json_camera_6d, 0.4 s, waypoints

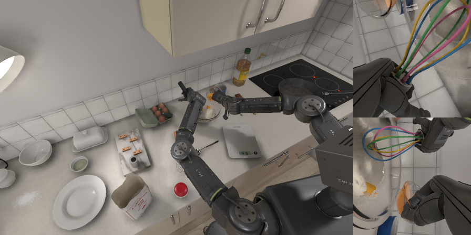R 247 -114 1038, 26 -10 96, -84 -51 18, 0, tips 15 31 105, 17 43 106, 4 40 103, -10 41 102, -22 46 92. L 41 -126 1057, -70 5 71, -56 59 -59, 9, tips 13 -2 105, 16 -25 71, 5 -23 66, -7 -20 65, -15 -30 83. Base. Camera 836, -4 -66 -75
{"right": {"position": [0.247, -0.114, 1.038], "rotation": [-0.473, 0.853, 0.220, -0.841, -0.512, 0.176], "gripper": 0.000, "thumb": [0.015, 0.031, 0.105], "index": [0.017, 0.043, 0.106], "middle": [0.004, 0.040, 0.103], "ring": [-0.010, 0.041, 0.102], "little": [-0.022, 0.046, 0.092]}, "left": {"position": [0.041, -0.126, 1.057], "rotation": [0.448, 0.807, 0.385, -0.556, 0.589, -0.586], "gripper": 0.009, "thumb": [0.013, -0.002, 0.105], "index": [0.016, -0.025, 0.071], "middle": [0.005, -0.023, 0.066], "ring": [-0.007, -0.020, 0.065], "little": [-0.015, -0.030, 0.083]}, "base": [0.000, 0.000, 0.000]}

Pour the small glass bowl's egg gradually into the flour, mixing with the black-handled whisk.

{"right": {"position": [0.247, -0.115, 1.038], "rotation": [-0.474, 0.852, 0.221, -0.841, -0.513, 0.175], "gripper": 0.000, "thumb": [0.016, 0.055, 0.095], "index": [0.016, 0.028, 0.100], "middle": [0.003, 0.038, 0.102], "ring": [-0.010, 0.040, 0.101], "little": [-0.024, 0.044, 0.091]}, "left": {"position": [0.041, -0.126, 1.057], "rotation": [0.449, 0.807, 0.384, -0.556, 0.589, -0.586], "gripper": 0.009, "thumb": [0.012, -0.003, 0.105], "index": [0.016, -0.025, 0.069], "middle": [0.006, -0.024, 0.064], "ring": [-0.007, -0.019, 0.062], "little": [-0.014, -0.029, 0.083]}, "base": [0.000, 0.000, 0.000]}
